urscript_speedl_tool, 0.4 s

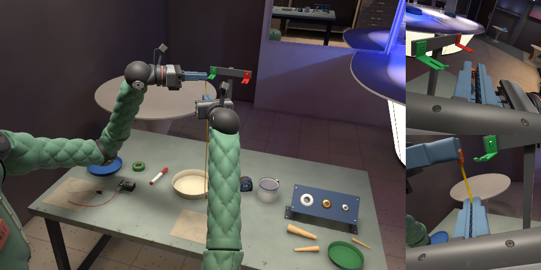R 25 453 1043, -23 5 97, 97 0 23, 1. L 12 381 1054, 99 4 13, 13 -8 -99, 8. Camera 977, 1 50 87, 100 -3 0

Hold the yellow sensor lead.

speedl(in_tool([-0.002, 0.022, 0.063, 0.00, 0.00, 0.00]), a=5) # right
rq_move(255) # right
speedl(in_tool([0.002, -0.051, 0.022, 0.00, 0.00, 0.00]), a=5) # left
rq_move(255) # left
